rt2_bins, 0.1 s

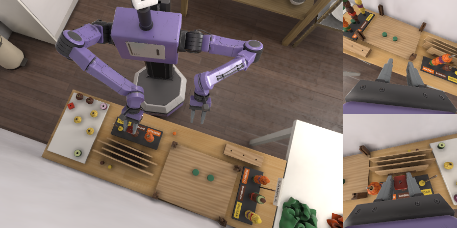R 552 -25 201, 65 -15 -74, -22 -98 0, 37. L 473 301 249, 67 0 -74, 0 -100 0, 39. Base. Camera 701 207 1303, -23 -3 -97, -12 99 0

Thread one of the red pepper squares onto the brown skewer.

0 128 128 118 128 128 128 159 128 128 128 128 128 128 150 128 128 128
